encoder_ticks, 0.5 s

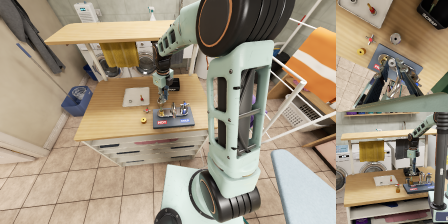R joints -22 27 9 98 -5 56 -26, 468 240 146, -1 0 -100, 85 -53 -1, 24. Torso joints 367. Camera -7 146 645, 60 9 -80, 15 -99 0
1800,2359,2150,3159,1994,2682,1757,24,367

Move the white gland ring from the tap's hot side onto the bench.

1848,2528,2131,3046,1976,2622,1695,20,367
